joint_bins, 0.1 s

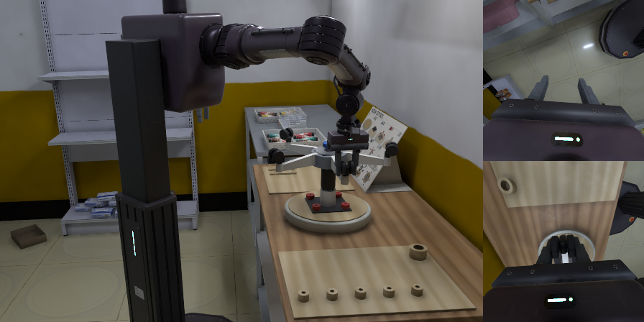R joints 62 102 -85 118 -65 -4 -121, 298 -446 238, 3 3 -100, -73 68 0, 37. L joints 103 55 -126 77 -66 12 -135, 521 417 251, 0 0 -100, -93 -37 0, 59. Torso joints 850. Base. Camera -869 -1112 693, 70 65 -30, 68 -74 -3

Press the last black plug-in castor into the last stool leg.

128 128 128 128 128 128 128 2 128 128 128 128 128 128 128 137 128 128 128 128
